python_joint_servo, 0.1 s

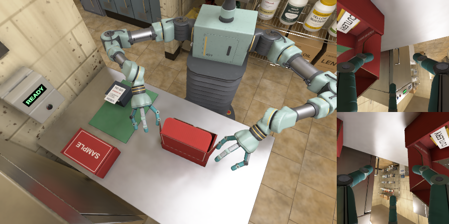R joints 95 61 -88 117 -128 57 140, 587 -218 208, 69 39 -61, -17 91 38, 99, tips 0 -58 147, 49 28 147, -50 29 146. L joints 97 49 -92 105 -113 48 127, 625 135 208, 59 -54 -61, 36 84 -40, 99, tips 0 58 146, 50 -27 146, -50 -29 147. Torso joints 365. Base. Camera 877 39 985, -44 -21 -88, -32 95 -7
right.servo_j([1.662, 1.071, -1.536, 2.046, -2.238, 0.996, 2.446])
right.gripper.move(0.099)
right.move_thumb(0.000, -0.058, 0.147)
right.move_index(0.049, 0.028, 0.147)
right.move_middle(-0.050, 0.029, 0.146)
left.servo_j([1.696, 0.858, -1.608, 1.826, -1.974, 0.832, 2.224])
left.gripper.move(0.099)
left.move_thumb(0.000, 0.058, 0.146)
left.move_index(0.050, -0.027, 0.146)
left.move_middle(-0.050, -0.029, 0.147)
torso.move(0.365)
base.move(0.000, 0.000, 0.000)

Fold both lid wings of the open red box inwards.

right.servo_j([1.659, 1.050, -1.534, 1.924, -1.904, 0.871, 1.978])
right.gripper.move(0.100)
right.move_index(0.050, 0.030, 0.147)
left.servo_j([1.654, 0.818, -1.553, 1.669, -1.592, 0.831, 1.632])
left.gripper.move(0.100)
left.move_thumb(0.000, 0.058, 0.147)
left.move_index(0.050, -0.029, 0.146)
left.move_middle(-0.050, -0.029, 0.146)
